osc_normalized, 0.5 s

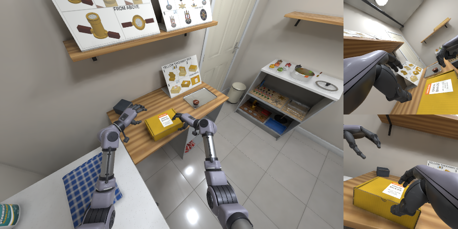R 686 -33 131, 13 62 -78, 76 44 47, 62, tips 15 9 124, 24 85 125, 5 85 125, -11 40 66, -27 37 60. L 683 183 224, 62 -41 -67, -56 37 -74, 69, tips 15 -5 125, 24 -88 126, 5 -89 125, -15 -89 122, -37 -88 109. Base. Head 0 50. Camera 237 0 766, 64 0 -77, 0 -100 0

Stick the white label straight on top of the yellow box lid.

[-0.044, -0.573, 0.291, -0.004, -0.002, -0.005, -0.48, -0.001, -0.038, 0.000, 0.002, 0.044, 0.001, 0.000, 0.044, 0.002, 0.000, 0.000, 0.000, 0.000, 0.000, 0.000, -0.147, 0.262, 0.090, 0.000, 0.000, 0.000, -0.71, 0.001, 0.042, 0.000, 0.003, -0.040, 0.001, 0.000, -0.048, 0.000, -0.003, -0.047, 0.000, -0.012, -0.034, -0.009, 0.000, 0.000, 0.000, 0.000, 0.000]
